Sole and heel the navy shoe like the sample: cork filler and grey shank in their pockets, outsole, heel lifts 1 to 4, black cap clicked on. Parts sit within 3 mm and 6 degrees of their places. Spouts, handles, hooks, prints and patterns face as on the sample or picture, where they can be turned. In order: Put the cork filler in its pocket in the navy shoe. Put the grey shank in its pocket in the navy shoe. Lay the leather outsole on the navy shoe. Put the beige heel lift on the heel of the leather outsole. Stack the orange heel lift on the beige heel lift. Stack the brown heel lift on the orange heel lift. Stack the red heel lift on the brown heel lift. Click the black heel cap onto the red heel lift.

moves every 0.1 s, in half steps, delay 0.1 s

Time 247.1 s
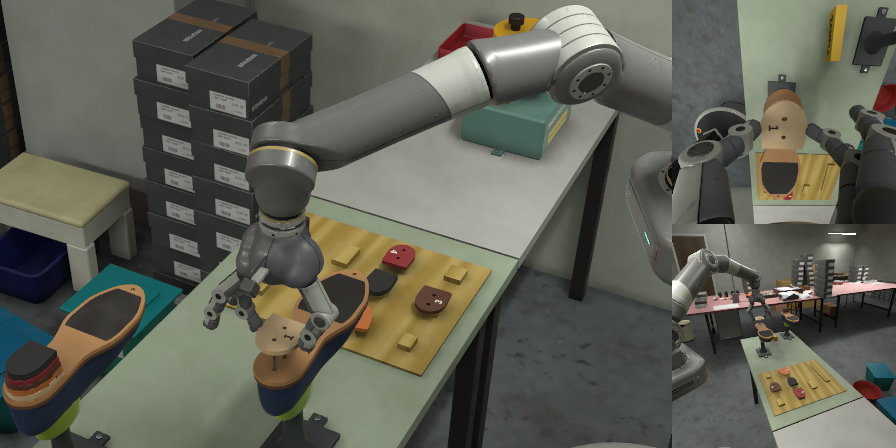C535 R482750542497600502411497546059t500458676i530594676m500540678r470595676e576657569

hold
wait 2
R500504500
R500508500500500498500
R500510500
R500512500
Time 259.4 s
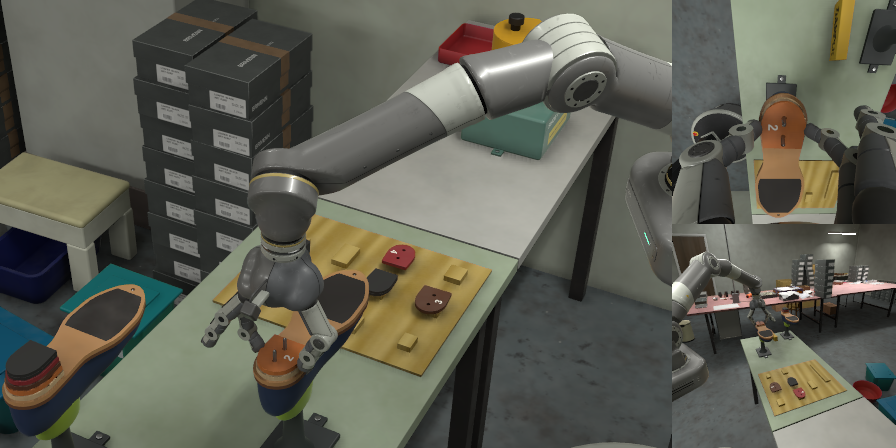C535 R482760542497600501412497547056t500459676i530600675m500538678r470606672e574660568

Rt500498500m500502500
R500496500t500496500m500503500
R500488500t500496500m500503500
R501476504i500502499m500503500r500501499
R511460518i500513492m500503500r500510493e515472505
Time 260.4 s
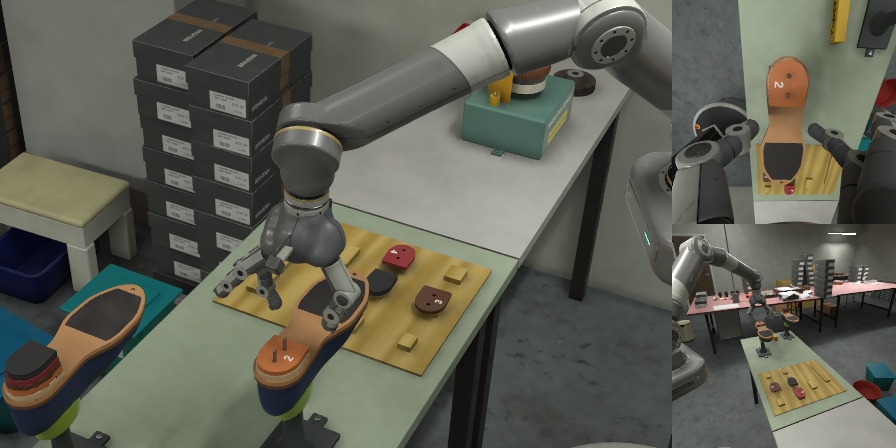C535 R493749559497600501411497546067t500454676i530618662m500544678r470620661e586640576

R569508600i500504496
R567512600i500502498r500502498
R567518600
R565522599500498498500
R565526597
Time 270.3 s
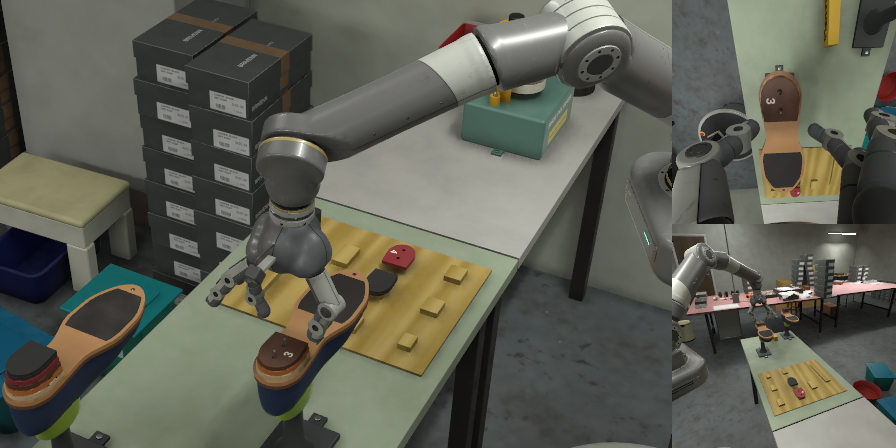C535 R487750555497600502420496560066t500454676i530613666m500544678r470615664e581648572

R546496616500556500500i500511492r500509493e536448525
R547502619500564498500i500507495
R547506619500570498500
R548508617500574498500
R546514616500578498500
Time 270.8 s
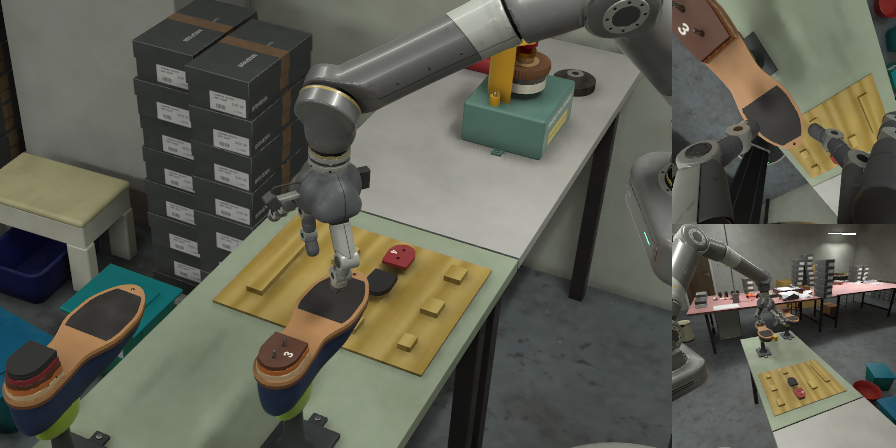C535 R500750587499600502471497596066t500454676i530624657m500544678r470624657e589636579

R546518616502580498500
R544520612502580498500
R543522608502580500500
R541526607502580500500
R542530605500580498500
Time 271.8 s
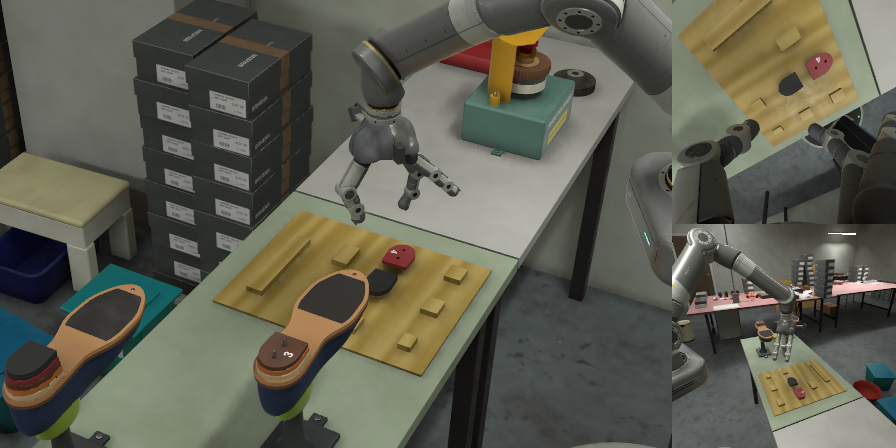C535 R524768647503600500595497530066t500454676i530624657m500544678r470624657e578644587

R539574597502572500500
R533586585502566500500
R529594573502560500500
R523598553502550500500
R516596535500540500500
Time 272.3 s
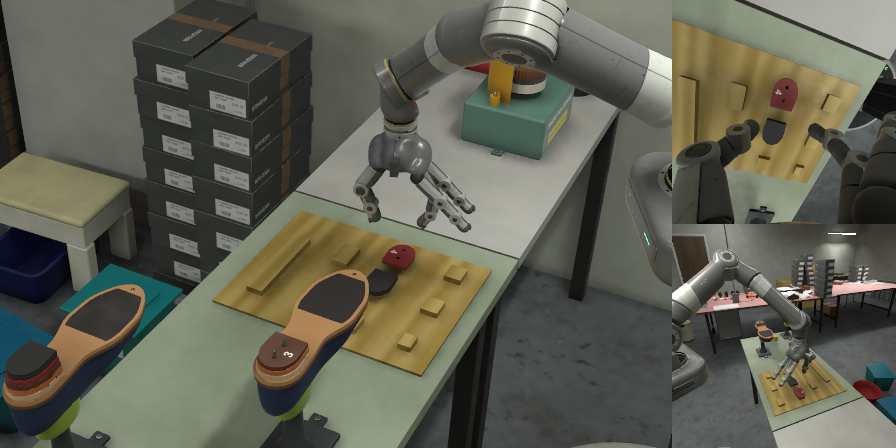C535 R534795670504600499594496465066t500454676i530624657m500544678r470624657e562663598

R507576518500526500500
R501552506502514500500
R500526498
R500510498
R500502500500500502500
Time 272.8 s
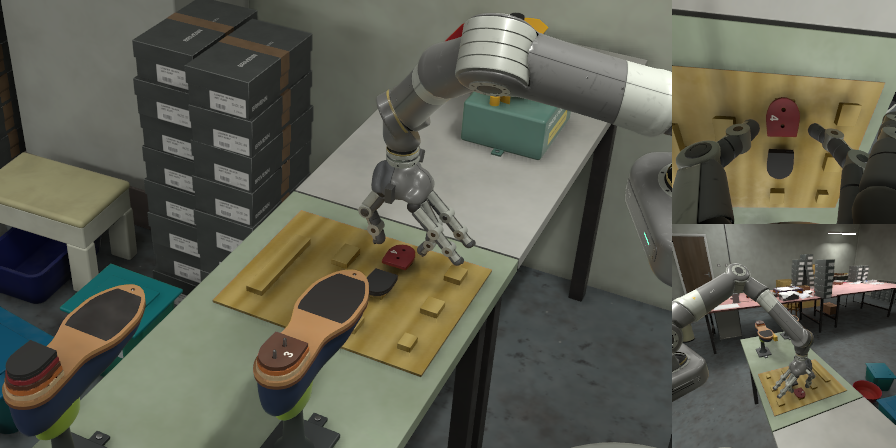C535 R534806672503600499590496456066t500454676i530624657m500544678r470624657e557673601

hold
hold
hold
hold
R500508500
R500516500
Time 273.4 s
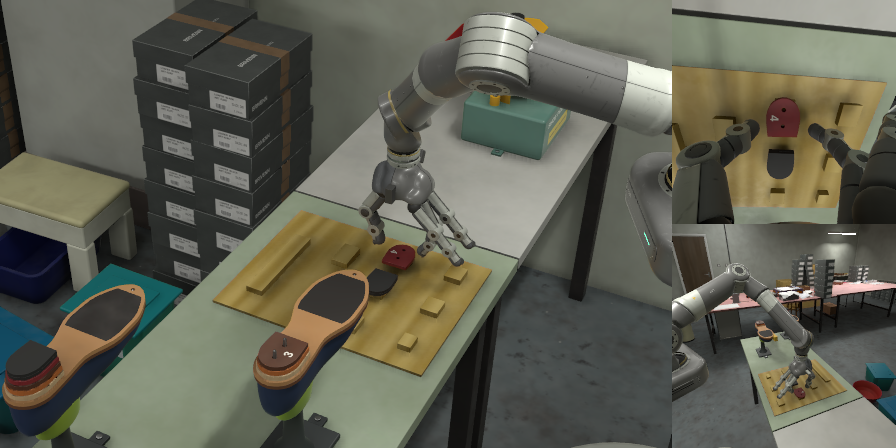C535 R534806672503600498589497455066t500454676i530624657m500544678r470624657e557673601

R500524500
R500528500
R500522500
R500512500
hold
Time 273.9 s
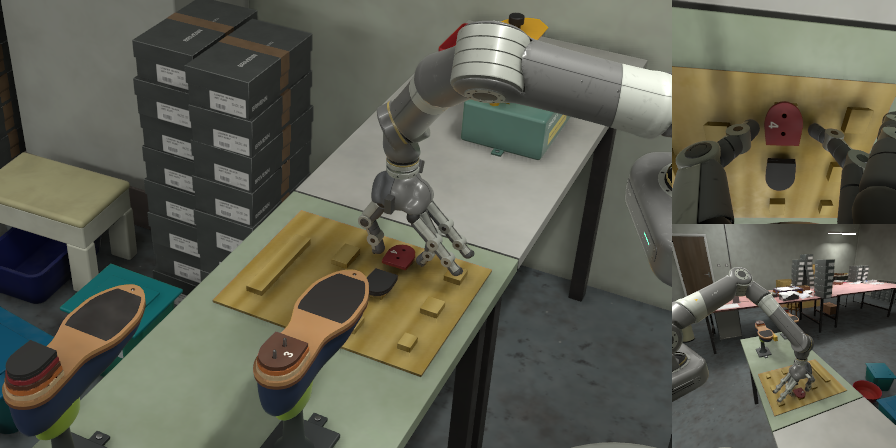C535 R534812672503600498589497455066t500454676i530624657m500544678r470624657e555677602

hold
hold
Rt500505500m500495500
hold
Rt500505500m500495500
Rt500505500m500495500
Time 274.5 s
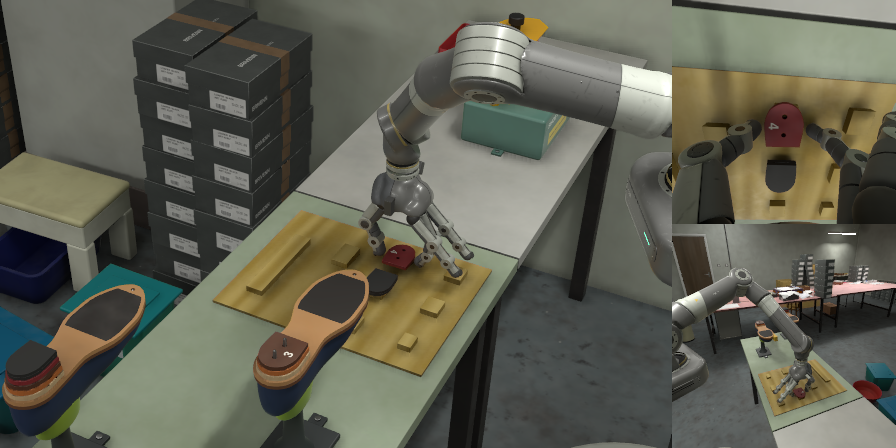C535 R534812672503600498589497455057t500459676i530624657m500539678r470624657e555677602

Rt500505500m500495500
Rt500505500m500494500
Rt500505500m500494500
Rt500502499m500496499
Rt500505499i500498502m500492498r500496503
Rt500508498i500493506m500488497r500493506
R500494500i500492507m500488497r500492506
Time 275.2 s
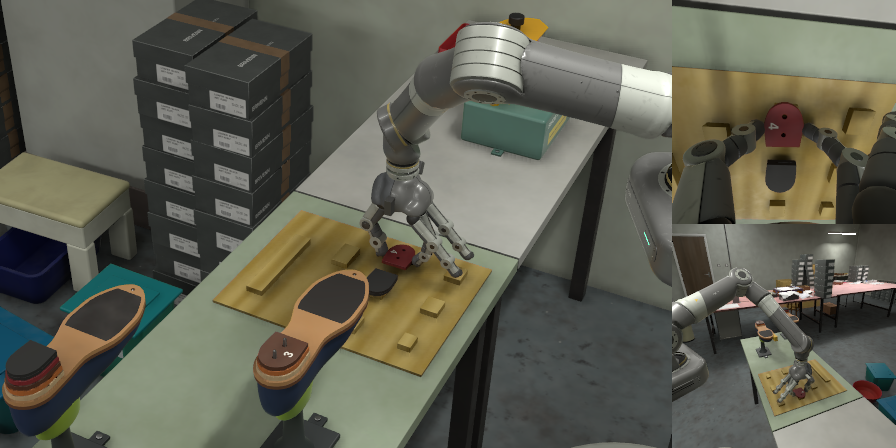C535 R534812672503600498589497455049t500462676i530623658m500535678r470622659e555677602

R500482500t500509498i500492507m500487497r500492506
R500458498500496500500i500492506r500492506
R499434496500490498500i500492505r500492505
R493412484500480498500i500493505r500492505
R486398467500466500500i500493504r500492505
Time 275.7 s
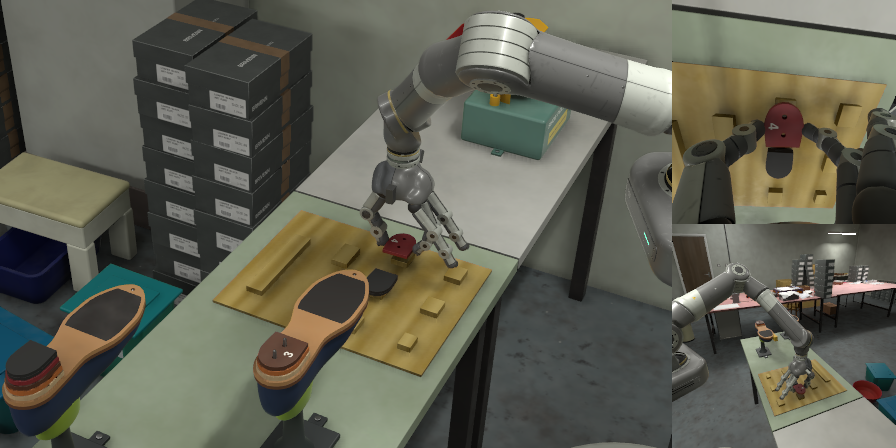C535 R533798670503600499593497463049t500463676i530609669m500535678r470608669e560667599

R481398450500452500500i500493504r500492505
R475404434500444500500i500496502r500492505
R470414421500438498500i500496502r500493503
R463422414500434498500i500495502r500496502
R460432407498430498500
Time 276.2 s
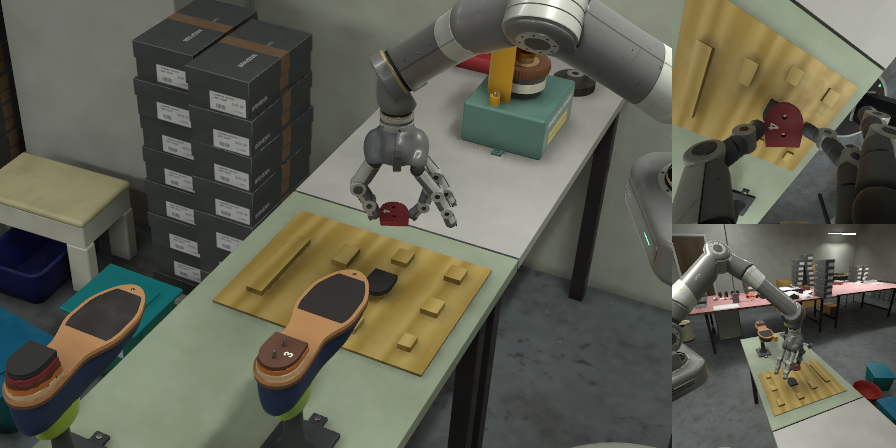C535 R527774654503600501599497510049t500463676i530602673m500535678r470597675e575647588

R461440403498424498500i500496502r500498501
R461448403500424500500i500496502
R459454401500424500500
R459460401498422500500
R461466401498422500500
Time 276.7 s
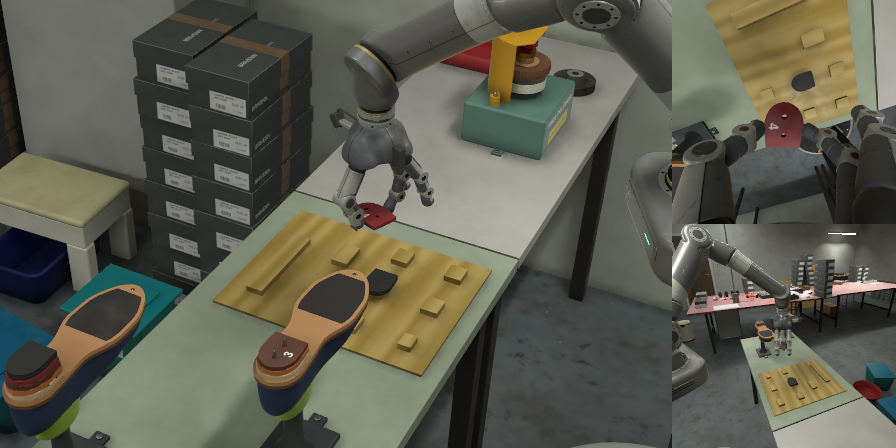C535 R516759627502600503567496574049t500463676i530595676m500535678r470595676e587637582

R461470401498424500500
R460472399500424500500
R458474397500424500500
R458478395498424500500
R456482394498424500500
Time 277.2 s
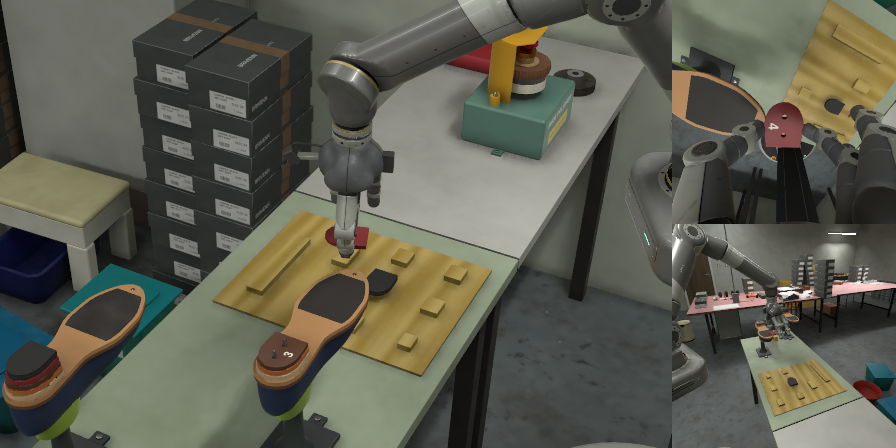C535 R504751596500600504491496599049t500463676i530595676m500535678r470595676e590635580

R457484392500426500500
R455488390500430500500
R456490388498434500500
R455494390498438500500
R455498390498444500500
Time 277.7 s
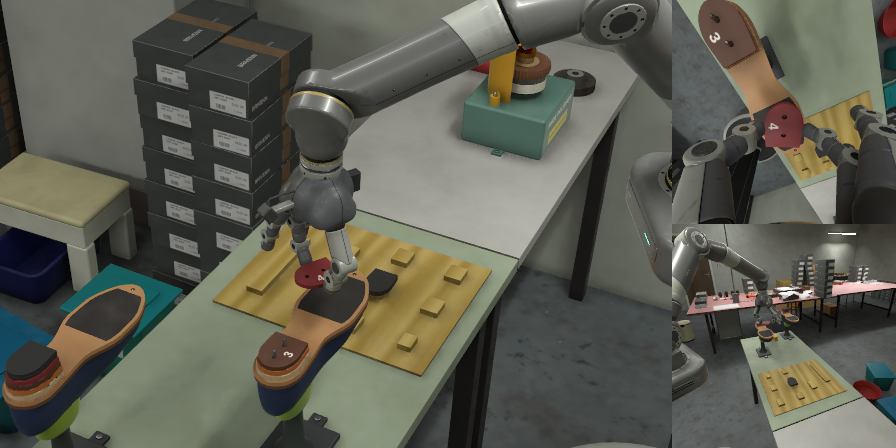C535 R493747568498600503435497576049t500463676i530595676m500535678r470595676e584643575

R458504395498452502500
R464508410498462502500
R473512434500476502500
R483514460500488502500
R491510480
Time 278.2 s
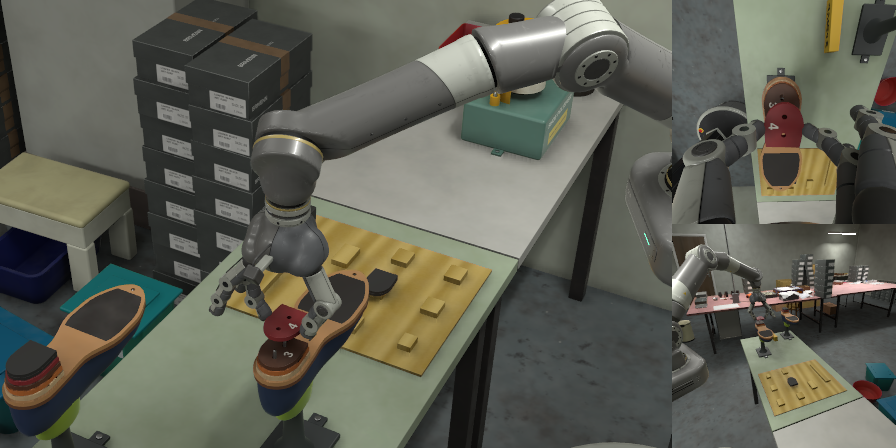C535 R483750543497600502412496547049t500463676i530595676m500535678r470595676e576656569

R497504493498500500500
R500500500498500500500
hold
hold
R502504502500500502500
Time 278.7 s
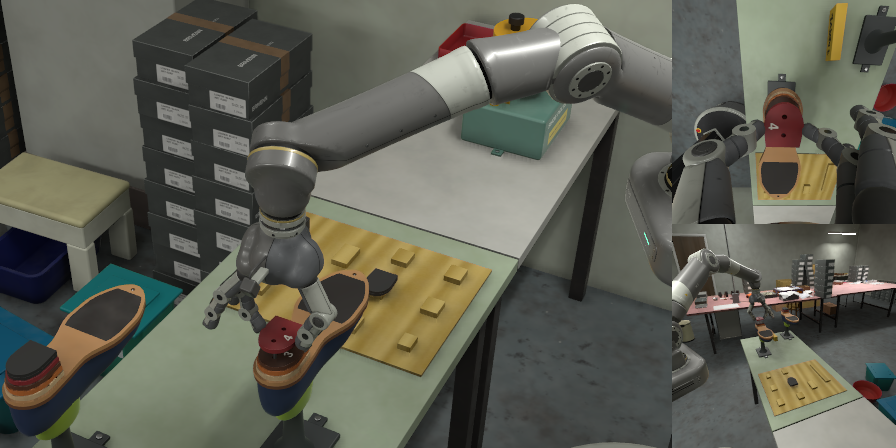C535 R482750543497600502412497547049t500463676i530595676m500535678r470595676e576657569

R502510502
R502512500
R500512500
R500514500
R500514500
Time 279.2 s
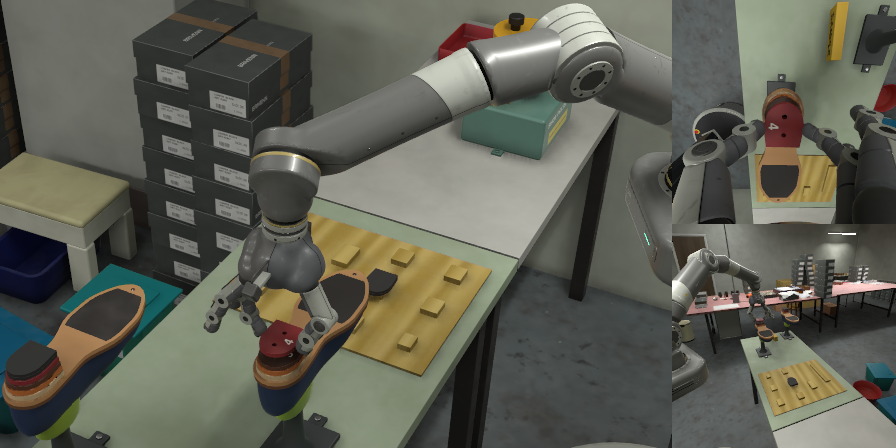C535 R482753543497600502412496547049t500463676i530595676m500535678r470595676e576657569

R500512500
R500510500
hold
hold
hold
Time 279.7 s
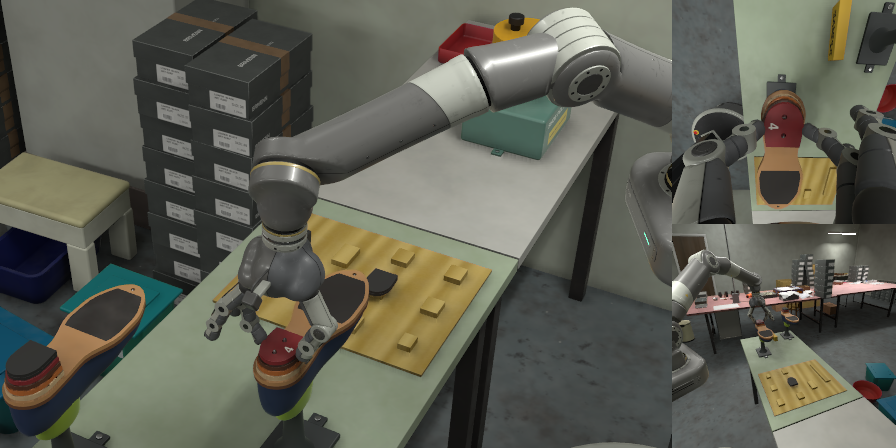C535 R482756543497600501412496547048t500463676i530595676m500535678r470595676e575658569

hold
Rt500506499m500490498
Rt500502500m500497500
Rt500499500m500501500
R500496500t500498500m500502500
R500488502t500497500m500503500
R503478507t500496500m500504500
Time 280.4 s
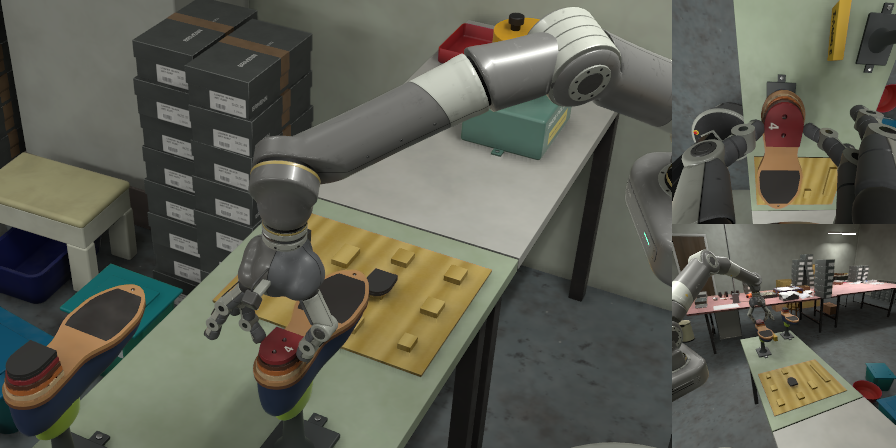C535 R482754543496600501412496547054t500460676i530595676m500538679r470595676e576658569

R513472531t500495500i500514492m500505500r500514492e519468508
R525474562i500519489r500517491
R534480590i500520488r500516490
R539490607i500516488r500515489
R543500612i500511492r500512490
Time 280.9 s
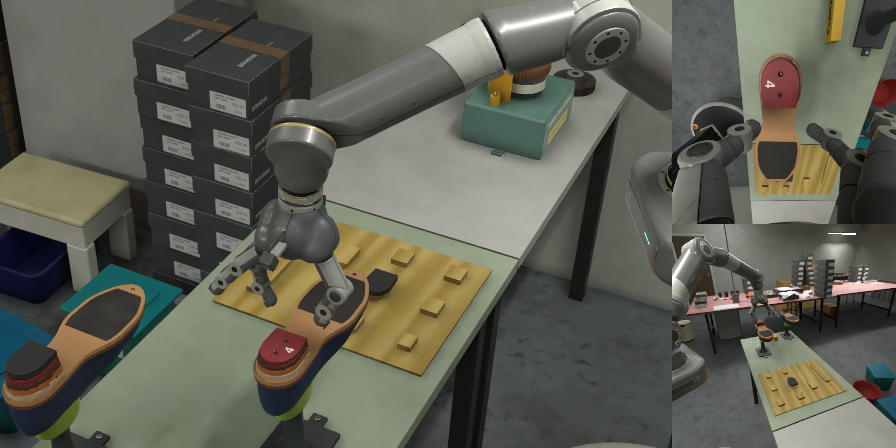C535 R490749564496600501412496547062t500456676i530619662m500542679r470617663e583644576

R543504612i500507494r500510492
R543510612
R541514611
R541520611i500501499
R541524609
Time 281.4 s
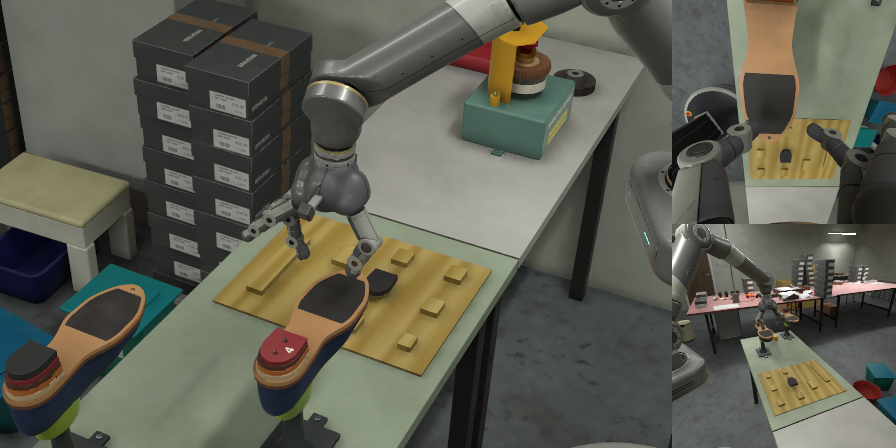C535 R501752592496600501412496546063t500456676i530624657m500542679r470625657e589633589

R541528607
R541532607
R540540603
R538546601
R537554598
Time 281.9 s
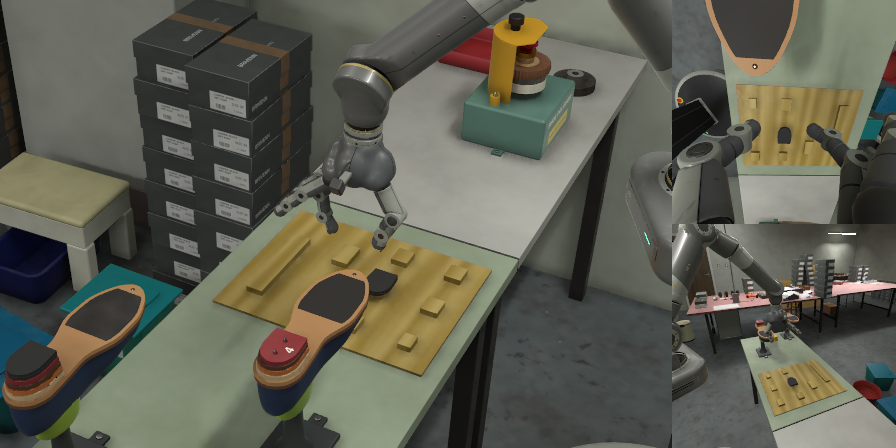C535 R512763621496600501412496547063t500456676i530624657m500542679r470625657e588631601

R538562594
R535572588
R530580581
R526590568e454542540
R520598555e452552540
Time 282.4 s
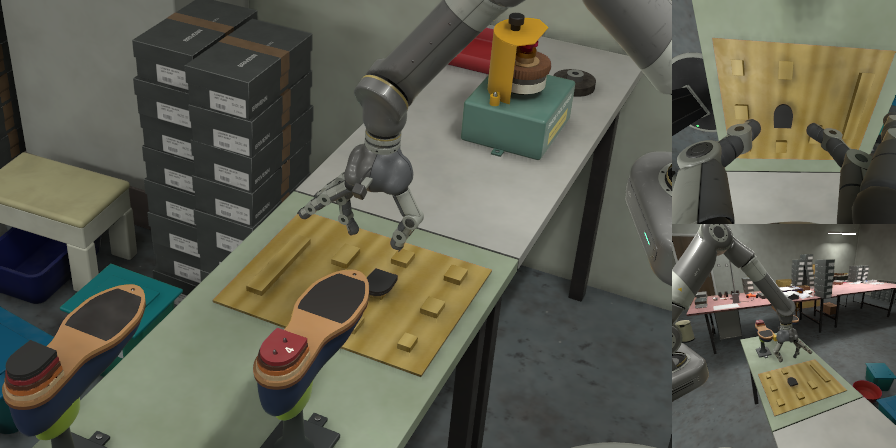C535 R521784644497600501411497546063t500456676i530624657m500542679r470625657e579638614

R514596537
R508584522
R504558509
R502536500
R500518500
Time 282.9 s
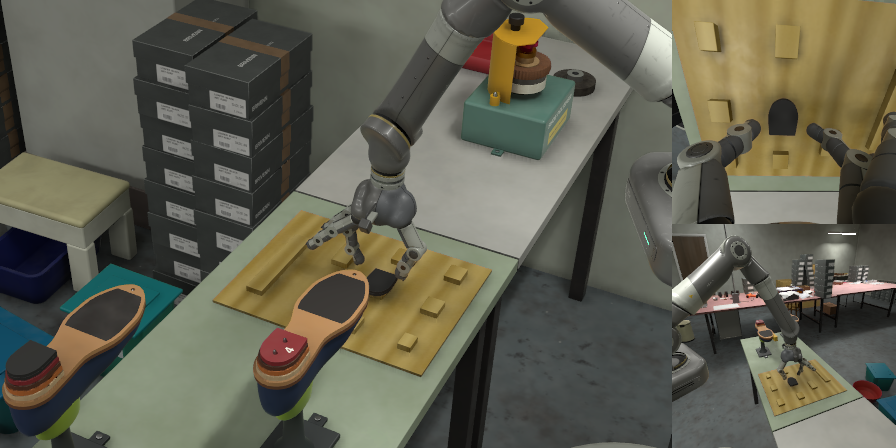C535 R523804650497600501412497547063t500456676i530624657m500542679r470624657e569650622

R500508500
hold
hold
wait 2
R500506500
R500516500
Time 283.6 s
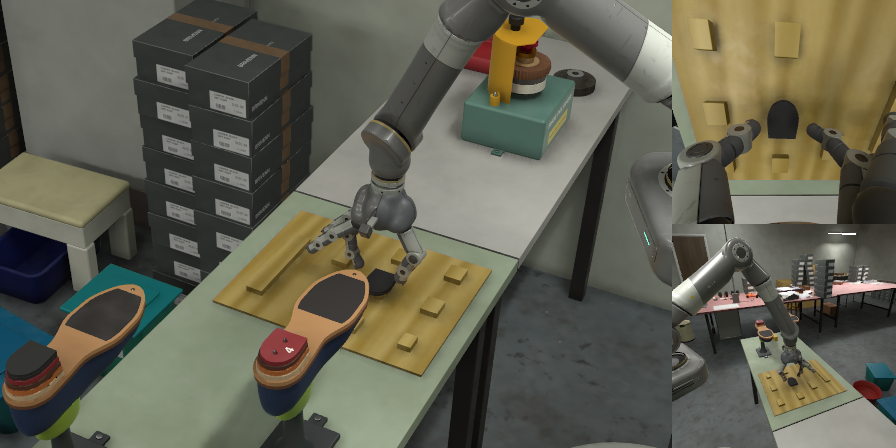C535 R523806650497600501412496547063t500456676i530624657m500542679r470624657e569651622

R500524500
R500528500
R500520500
R500510500
R502504500
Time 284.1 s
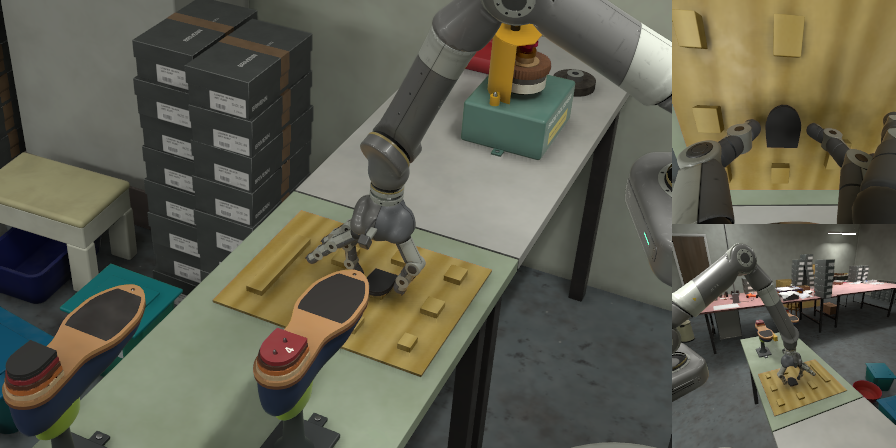C535 R523811650497600501412496547063t500456676i530624657m500542679r470624657e566655624

hold
R500500500
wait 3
Rt500505500m500494500
hold
Rt500505500m500494500
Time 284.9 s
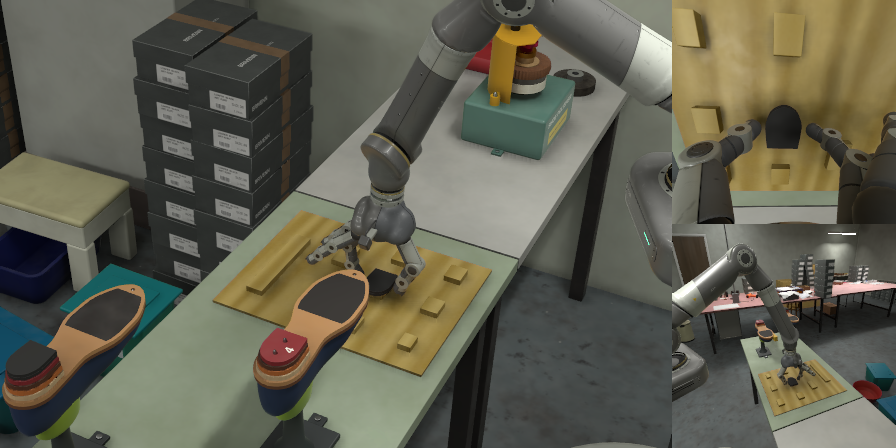C535 R523811650497600501412496547055t500459676i530624657m500537679r470624657e566655624

Rt500505500m500494500
Rt500505500m500494500
Rt500505500m500494500
Rt500502500m500497499
Rt500505498i500497503m500491497r500497503
Rt500509498i500493506m500486496r500493506
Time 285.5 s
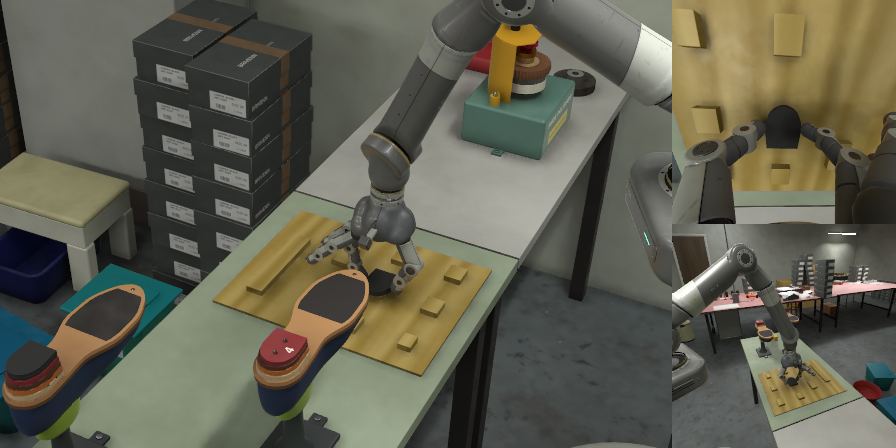C535 R523811650497600501412496547047t500463676i530624657m500533679r470624657e566655624

Rt500510497i500493506m500484495r500493506
R500492500t500511498i500492506m500484496r500492506
R500480500i500492506r500492506
R500456498i500492506r500492506
R499426496i500492505r500492505
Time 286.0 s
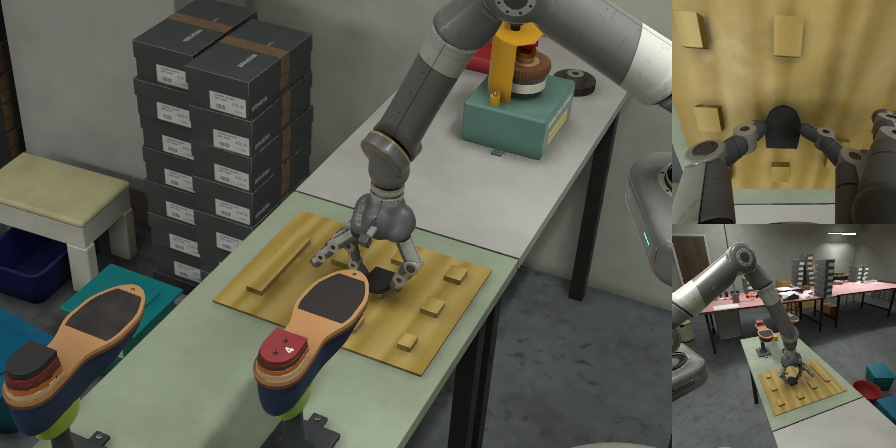C535 R523808650497600501412496547045t500464676i530613666m500532678r470613666e569652623

R496402489i500492505r500492505
R492388478i500492505r500493504
R485384463i500492505r500493504
R481388448
R476398433i500497501r500495502
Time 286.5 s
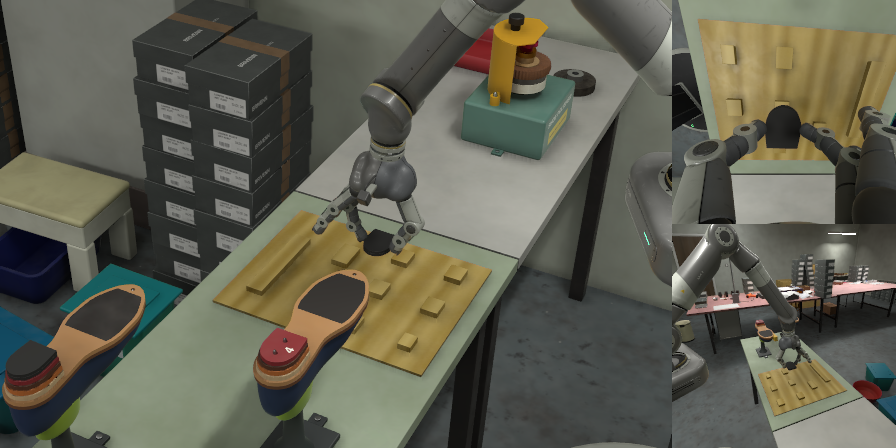C535 R521779644496600501412496547045t500464676i530601674m500532678r470602673e583634612

R468408419
R464420410i500499500r500496501
R461430401i500497501r500496502
R460442397
R459450393i500497501
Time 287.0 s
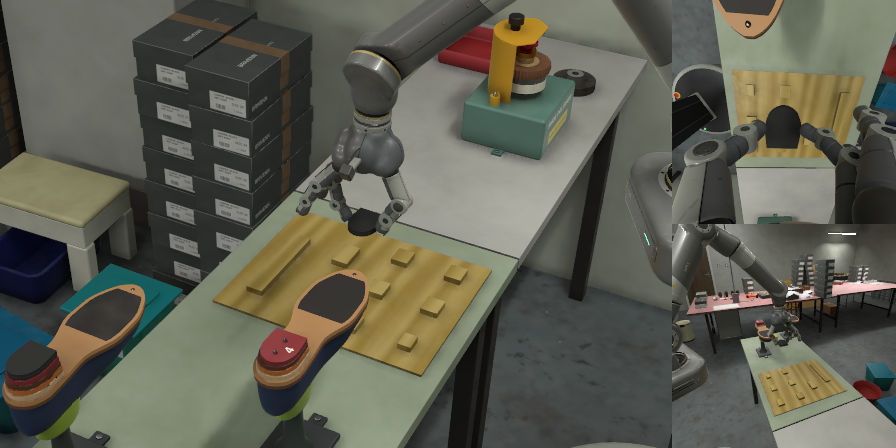C535 R512756620496600502412496547045t500464676i530597675m500532678r470595676e592628599

R457458388
R456466386
R456474384
R456480384
R454486384e477534447
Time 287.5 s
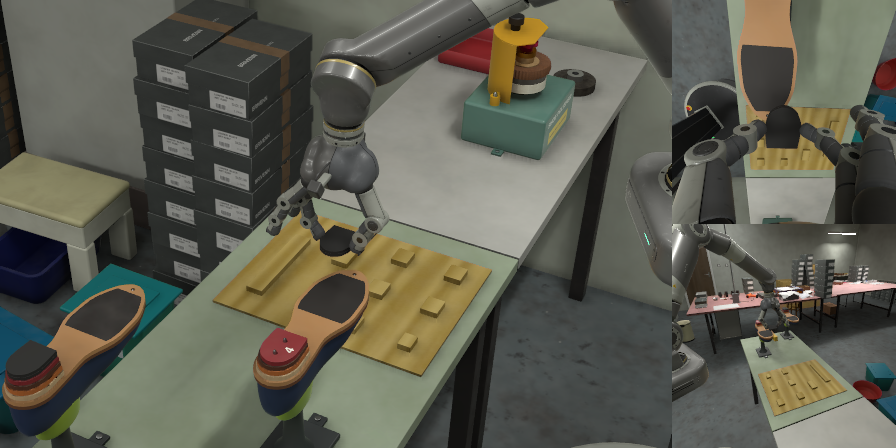C535 R499746585497600502412496547045t500464676i530595676m500532678r470594677e589633587

R454490384
R457496382
R456502384
R457508392
R463514404
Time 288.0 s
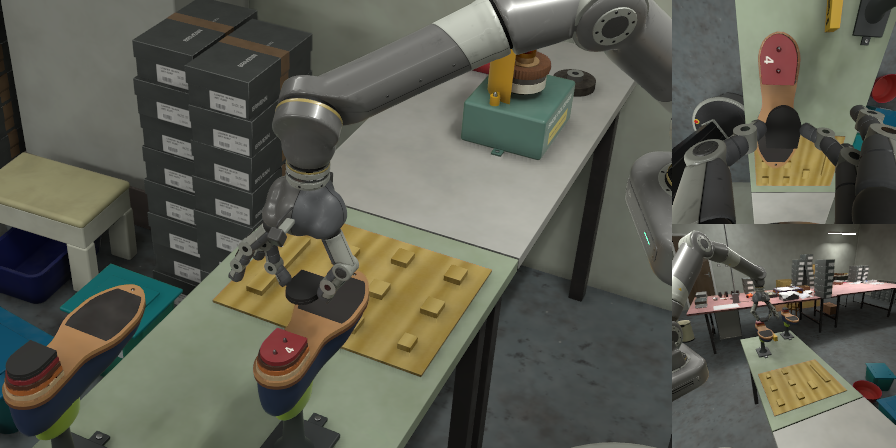C535 R487745556497600502412497547045t500464676i530595676m500532678r470594677e581648573

R473518426
R484518456
R491514480
hold
hold
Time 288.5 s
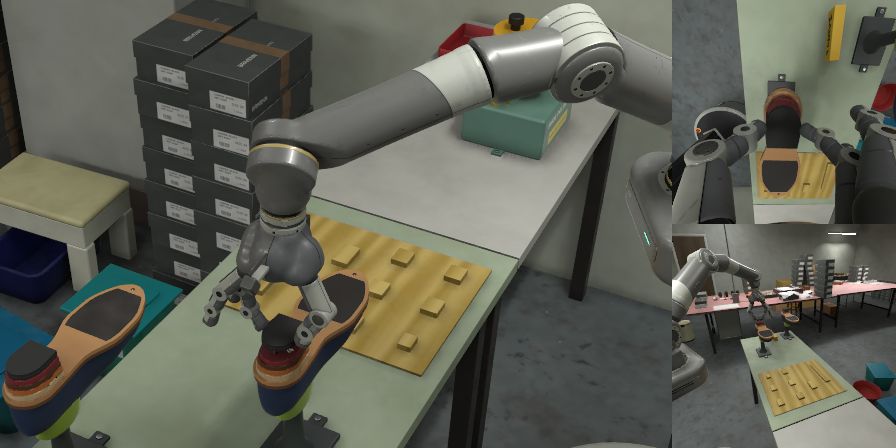C535 R482749542497600502412496547045t500464676i530595676m500532678r470594677e576657568

hold
hold
R498504502t500511497m500483495
R498508502502500498500t500512497m500482495
R500510502m500481495
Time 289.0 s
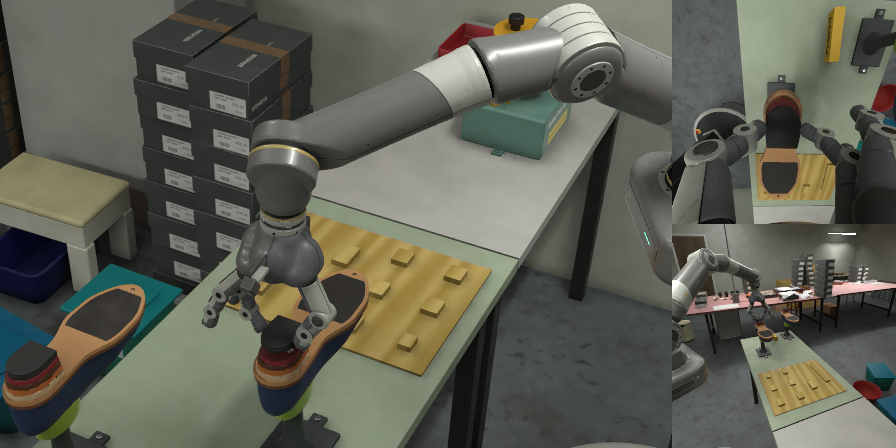C535 R482750542497600502412496547045t500464676i530595676m500532678r470594677e576658568

R500510500
R500510500
R500510500
R500510500
R500510502
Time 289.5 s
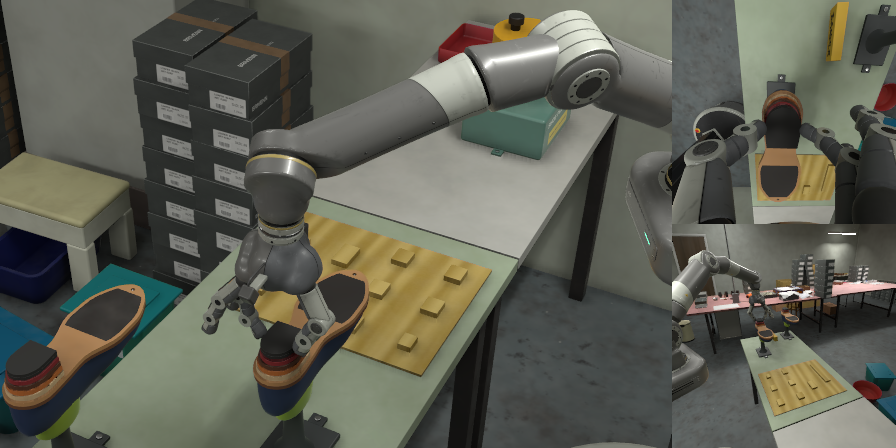C535 R482753542497600503412496547044t500464676i530595676m500532678r470594677e575659568

hold
hold
R500512500t500515496i500501500m500477493r500502499
R500518500t500525492i500503499m500463485r500504498
R500522502t500530489i500502499m500455480r500503499
R500524502t500530489i500499500m500455480r500500499
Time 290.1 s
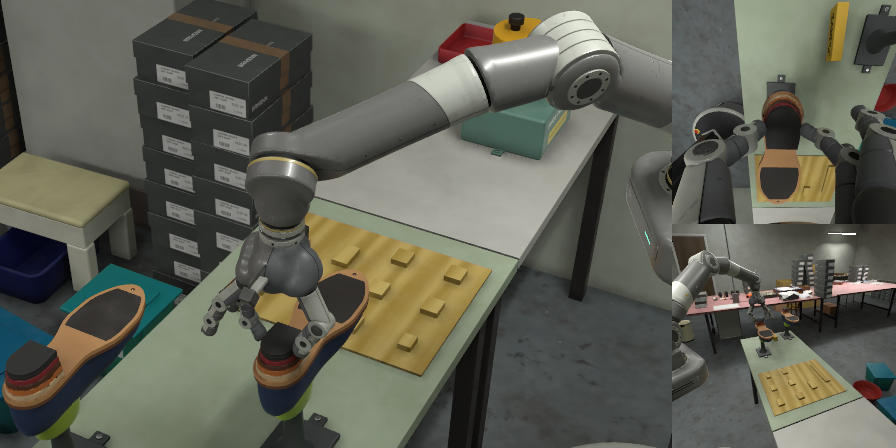C535 R482753542497600502412496547043t500465675i530597675m500531677r470596676e575659568

R500528502r500498501
R500532502m500455480
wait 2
R498524502t500527491i500499501m500458482r500499500
R500518502t500522494m500464487
R500508502t500519495m500469489r500499500
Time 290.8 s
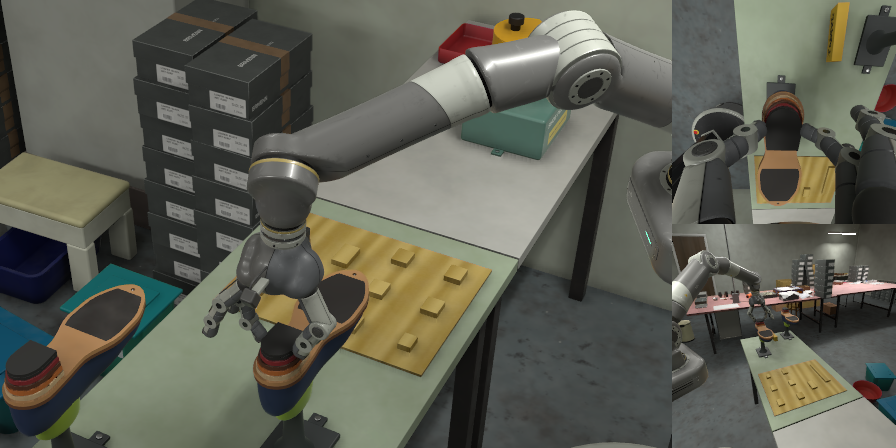C535 R482754542497600502412496547043t500465675i530595676m500531677r470595676e575659568

R500500502t500517496m500472491
R500498502t500516496m500475492
R500494502t500515497m500477493
Rt500514497m500479494
Rt500514497
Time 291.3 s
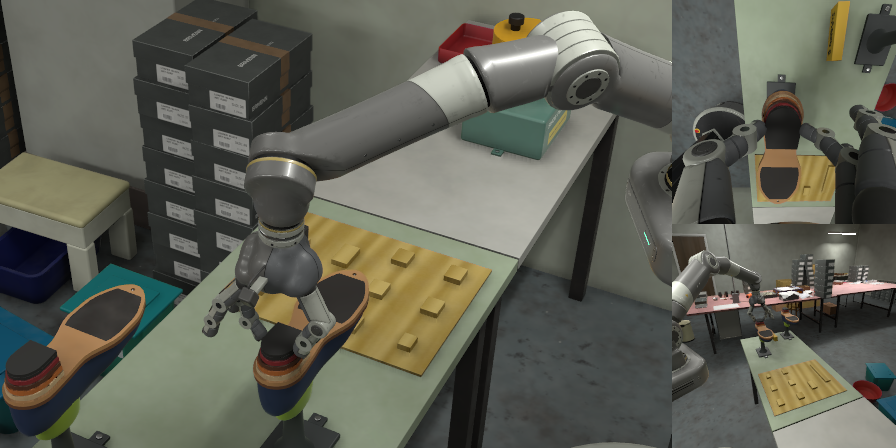C535 R482753542497600503412497547044t500464676i530594677m500531678r470594676e575659568

Rt500514497m500480494
Rt500513497m500481495
Rt500510498m500486496
Rt500503499m500495499
R500496500t500499500m500501500
Rt500498500m500502500
R502494500t500497500m500503500
R502484500t500496500m500504500
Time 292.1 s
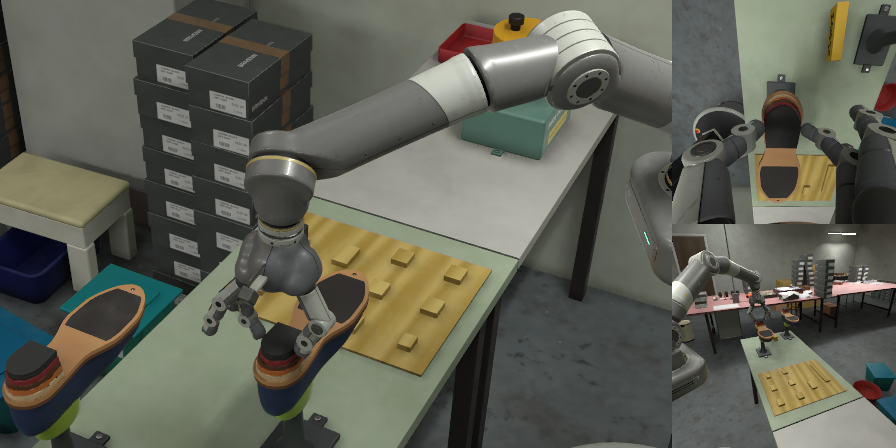C535 R482752542497600503412496547051t500460676i530594677m500534678r470594676e575658568

R502472500t500489500i500515492m500513500r500514493
R504452503t500489500i500517491m500513500r500517491
R508432503t500492500i500517490m500510500r500517490
R519414508498500498500i500515489r500516489
R530406514497500495500i500513490r500513490
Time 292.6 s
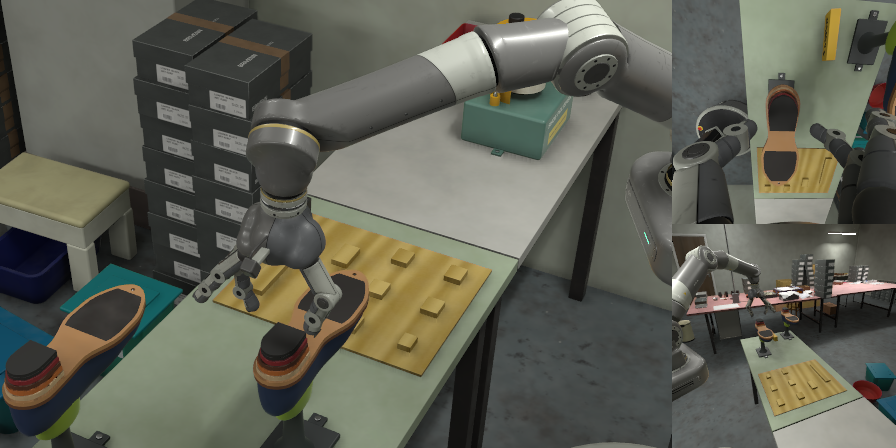C535 R484737543497600502412497547074t500450676i530615665m500548678r470614665e579652570

R539418517497500495500i500510492r500510492
R541438518
R534460512498500498500
R523478508
R509492506r500501499
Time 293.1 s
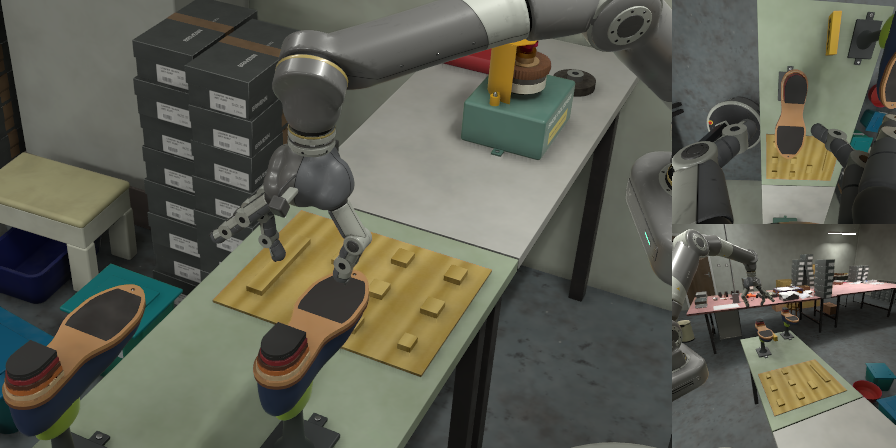C535 R493721547499600500412499547075t500450676i530625657m500548678r470624658e588640574

R502498502500500498500
hold
R500502500
hold
hold
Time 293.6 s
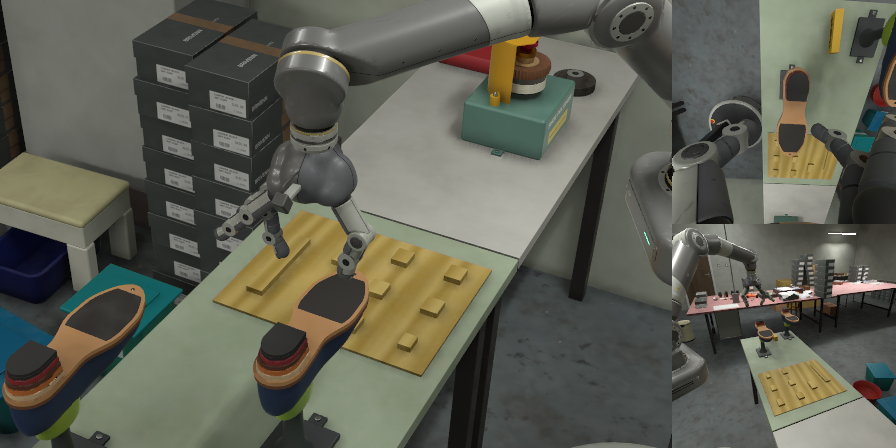C535 R493721547500600500412500547075t500450676i530625657m500548678r470624657e587640575

hold
hold
hold
hold
hold
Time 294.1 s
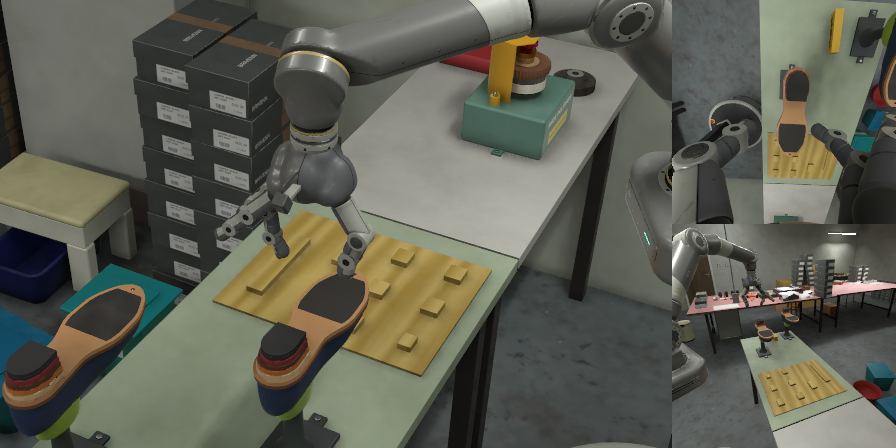C535 R493721547500600500412500547075t500450676i530625657m500548678r470624657e587640575

done
